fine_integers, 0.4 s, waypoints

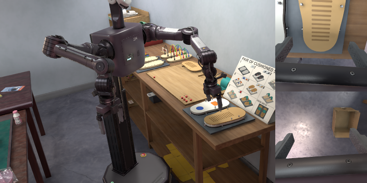R 389 -476 265, 0 0 -100, 0 100 0, 110. L 600 115 143, 8 12 -99, 84 -54 0, 110. Base. Camera 1277 -1229 953, -62 66 -42, 76 63 -13
38887,-47637,26524,0,-31391,-31,11000,59988,11528,14262,-26955,-14667,-1884,11000,0,0,0

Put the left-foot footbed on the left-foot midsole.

39048,-47814,26383,-2,-31392,-35,11000,60198,11327,14184,-26957,-14660,-1881,11000,-973,808,147
